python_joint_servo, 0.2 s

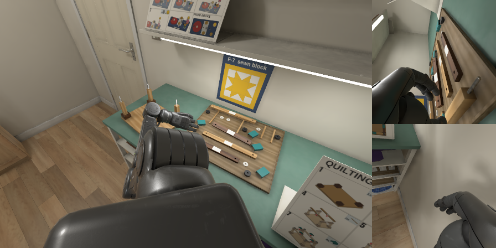R joints 119 101 -112 137 -105 83 -133, 277 -377 204, -25 4 -97, 95 -16 -26, 96, tips 15 -12 123, 21 106 124, 4 106 125, -13 107 122, -28 104 102. L joints -23 17 85 94 89 -91 -120, 135 620 67, 59 39 -70, -70 68 -21, 36, tips 15 -21 124, 23 -72 125, 6 -72 126, -10 -40 66, -21 -39 59. Torso joints 364. Base. Head 79 44. Camera 5 81 621, 14 71 -69, 98 -19 0
right.servo_j([2.072, 1.763, -1.957, 2.393, -1.837, 1.441, -2.325])
right.gripper.move(0.096)
right.move_thumb(0.015, -0.012, 0.123)
right.move_index(0.021, 0.106, 0.124)
right.move_middle(0.004, 0.106, 0.125)
right.move_ring(-0.013, 0.107, 0.122)
right.move_little(-0.028, 0.104, 0.102)
left.servo_j([-0.395, 0.292, 1.476, 1.648, 1.547, -1.586, -2.098])
left.gripper.move(0.036)
left.move_thumb(0.015, -0.021, 0.124)
left.move_index(0.023, -0.072, 0.125)
left.move_middle(0.006, -0.072, 0.126)
left.move_ring(-0.010, -0.040, 0.066)
left.move_little(-0.021, -0.039, 0.059)
torso.move(0.364)
base.move(0.000, 0.000, 0.000)
head.move(1.379, 0.764)

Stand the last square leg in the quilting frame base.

left.servo_j([-0.398, 0.295, 1.468, 1.632, 1.548, -1.593, -2.146])
left.gripper.move(0.035)
left.move_index(0.023, -0.073, 0.125)
left.move_middle(0.006, -0.071, 0.126)
